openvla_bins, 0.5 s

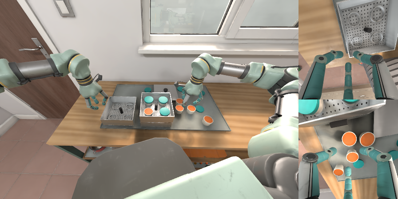R 234 12 607, 0 69 72, 67 -54 52, 66, tips 0 -41 146, 36 20 147, -36 20 147. L -278 25 549, 0 69 73, 96 -21 20, 30, tips 0 23 147, 20 -12 147, -20 -11 146. Base. Camera 1296, 0 -69 -73

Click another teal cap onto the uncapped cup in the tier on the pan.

204 140 167 129 123 125 119 128 128 128 128 128 128 128 128 128 128 128 128 128 128 128 55 128 128 128 128 128 128 128 128 128 128 128 128
